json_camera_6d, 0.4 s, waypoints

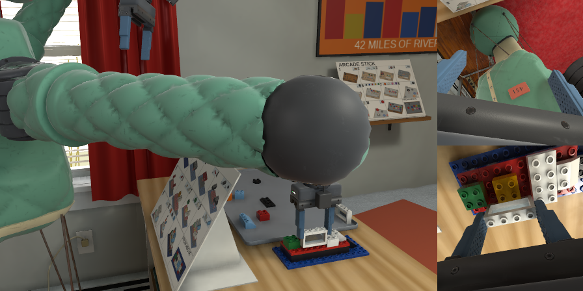R 232 207 953, 2 97 26, 97 -9 25, 63. L -204 -236 966, -7 100 2, -22 1 -98, 110. Base. Camera 1336, -2 -96 -27
{"right": {"position": [0.232, 0.207, 0.953], "rotation": [-0.259, -0.245, 0.934, 0.966, -0.085, 0.245], "gripper": 0.063}, "left": {"position": [-0.204, -0.236, 0.966], "rotation": [0.974, 0.073, -0.215, -0.216, 0.006, -0.976], "gripper": 0.110}, "base": [0.000, 0.000, 0.000]}

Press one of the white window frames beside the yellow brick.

{"right": {"position": [0.233, 0.215, 0.956], "rotation": [-0.258, -0.252, 0.933, 0.966, -0.080, 0.245], "gripper": 0.053}, "left": {"position": [-0.204, -0.236, 0.966], "rotation": [0.974, 0.073, -0.215, -0.216, 0.005, -0.976], "gripper": 0.110}, "base": [0.000, -0.001, 0.000]}
